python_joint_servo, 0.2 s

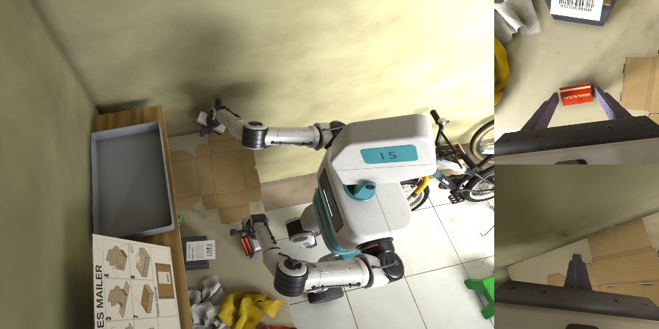R joints 104 0 127 84 -89 -37 29, 532 -559 838, 33 -26 -91, -82 40 -41, 0. L joints 107 0 -130 99 96 -51 103, 414 3 801, 12 2 -99, 18 -98 0, 91. Torso joints 345. Base. Camera 521 372 2235, -11 -46 -88, -98 19 2
right.servo_j([1.820, -0.003, 2.223, 1.465, -1.560, -0.647, 0.513])
right.gripper.move(0.000)
left.servo_j([1.868, 0.005, -2.265, 1.720, 1.680, -0.888, 1.790])
left.gripper.move(0.091)
torso.move(0.345)
base.move(0.000, 0.000, 0.000)

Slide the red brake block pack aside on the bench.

left.servo_j([1.837, 0.025, -2.235, 1.717, 1.645, -0.923, 1.804])
left.gripper.move(0.088)
